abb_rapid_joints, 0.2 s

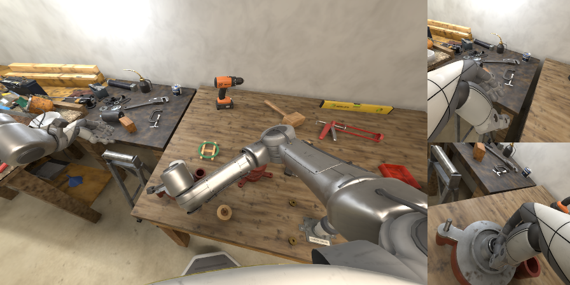R joints 61 18 -95 117 20 -94 109, 463 96 77, -1 1 -100, 99 12 0, 0, tips 19 44 119, 21 55 120, 7 48 71, -11 45 63. L joints 31 90 -38 116 -121 34 -89, 580 322 265, 27 -58 -77, -91 -42 0, 34, tips 14 -26 134, 26 -76 135, 7 -76 136, -11 -43 71. Torso joints 893. Base. Camera 129 -9 689, 65 -9 -75, -14 -99 0
T_ROB_R: MoveAbsJ [61.2,18.2,-94.8,116.6,19.6,-94.2,109.0], vmax, fine, tool0;
T_ROB_R: g_MoveTo 0.0;
T_ROB_R: Set_thumb [18.9,43.8,118.8];
T_ROB_R: Set_index [20.5,55.2,120.1];
T_ROB_R: Set_middle [7.1,47.9,71.2];
T_ROB_R: Set_ring [-10.7,45.2,63.3];
T_ROB_L: MoveAbsJ [31.3,89.7,-38.4,116.3,-120.7,34.2,-89.0], vmax, fine, tool0;
T_ROB_L: g_MoveTo 33.9;
T_ROB_L: Set_thumb [14.4,-25.7,134.5];
T_ROB_L: Set_index [25.6,-75.5,135.3];
T_ROB_L: Set_middle [6.6,-75.9,135.5];
T_ROB_L: Set_ring [-10.6,-43.4,71.1];
Set_torso [893.0];
Set_base [0.0,0.0,0.0];

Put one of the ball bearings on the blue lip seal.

T_ROB_R: MoveAbsJ [62.5,18.4,-93.3,119.1,21.1,-97.1,108.9], vmax, fine, tool0;
T_ROB_R: Set_thumb [18.9,53.3,116.8];
T_ROB_R: Set_index [21.4,48.4,116.7];
T_ROB_R: Set_middle [7.1,48.1,70.9];
T_ROB_R: Set_ring [-10.8,45.5,62.7];
T_ROB_L: MoveAbsJ [31.2,90.1,-38.1,117.0,-121.0,34.4,-88.4], vmax, fine, tool0;
T_ROB_L: g_MoveTo 33.6;
T_ROB_L: Set_thumb [14.2,-25.8,134.5];
T_ROB_L: Set_index [25.6,-75.8,135.5];
T_ROB_L: Set_middle [6.6,-75.9,135.6];
T_ROB_L: Set_ring [-10.6,-43.7,70.5];
